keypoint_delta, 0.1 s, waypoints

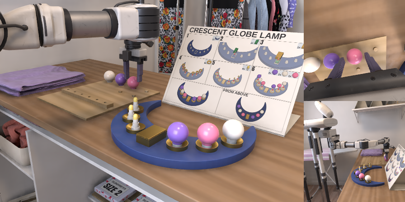R -74 282 1066, 0 100 0, 77 0 -64, 60. Base. Camera 337, 0 34 94, 100 -1 0

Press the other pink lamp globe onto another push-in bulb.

R499522499502500501502500501 B500500500
